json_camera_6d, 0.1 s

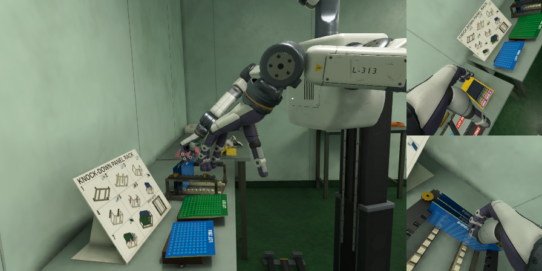R -76 121 1473, 1 98 17, -98 -2 18, 0, tips 15 42 124, 24 54 125, 7 53 125, -10 43 56, -22 42 51. L 65 64 592, 4 99 17, 81 6 -58, 96, tips 15 12 123, 21 -106 124, 4 -106 125, -13 -107 122, -28 -104 102. Base. Camera 1336, -5 -99 -16
{"right": {"position": [-0.076, 0.121, 1.473], "rotation": [-0.180, 0.174, -0.968, -0.984, -0.023, 0.179], "gripper": 0.000, "thumb": [0.015, 0.042, 0.124], "index": [0.024, 0.054, 0.125], "middle": [0.007, 0.053, 0.125], "ring": [-0.010, 0.043, 0.056], "little": [-0.022, 0.042, 0.051]}, "left": {"position": [0.065, 0.064, 0.592], "rotation": [0.580, -0.160, 0.799, 0.813, 0.061, -0.578], "gripper": 0.096, "thumb": [0.015, 0.012, 0.123], "index": [0.021, -0.106, 0.124], "middle": [0.004, -0.106, 0.125], "ring": [-0.013, -0.107, 0.122], "little": [-0.028, -0.104, 0.102]}, "base": [0.000, 0.000, 0.000]}

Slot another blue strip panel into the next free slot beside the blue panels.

{"right": {"position": [-0.075, 0.129, 1.474], "rotation": [-0.180, 0.174, -0.968, -0.984, -0.023, 0.179], "gripper": 0.000, "thumb": [0.017, 0.062, 0.115], "index": [0.021, 0.045, 0.121], "middle": [0.006, 0.043, 0.120], "ring": [-0.010, 0.043, 0.056], "little": [-0.021, 0.041, 0.051]}, "left": {"position": [0.065, 0.064, 0.592], "rotation": [0.580, -0.160, 0.799, 0.813, 0.062, -0.578], "gripper": 0.096, "thumb": [0.015, 0.012, 0.123], "index": [0.021, -0.106, 0.124], "middle": [0.004, -0.106, 0.125], "ring": [-0.013, -0.107, 0.122], "little": [-0.028, -0.104, 0.102]}, "base": [0.000, 0.000, 0.000]}
